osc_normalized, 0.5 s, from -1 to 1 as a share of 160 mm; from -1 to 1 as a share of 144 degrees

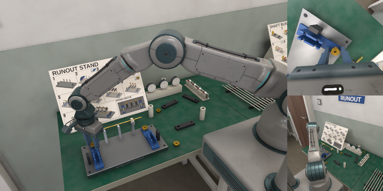R 411 564 45, 0 0 -100, 78 62 0, 34. Base. Camera -246 560 668, 79 -28 -55, -37 -93 -6

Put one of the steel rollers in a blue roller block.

[0.002, 0.001, 0.139, 0.000, 0.000, 0.000, 0.38, 0.000, 0.000, 0.000]
